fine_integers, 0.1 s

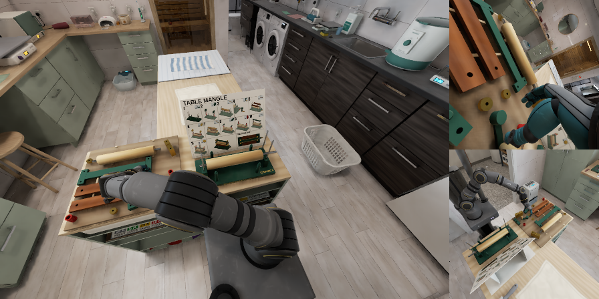R 384 389 88, 4 -26 -97, 99 16 0, 59, tips 12 3 105, 18 75 105, 3 75 105. Base. Head -13 52. Camera 13 143 685, 60 -14 -79, -23 -97 0
38419,38877,8820,19036,22301,-2498,5891,1232,337,10459,1769,7516,10543,335,7459,10533,0,0,0,-2286,9060

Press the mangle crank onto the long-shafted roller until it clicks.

38347,38846,8746,19039,22305,-2496,5869,1235,319,10457,1763,7526,10535,336,7441,10531,7,-16,1,-2297,9057
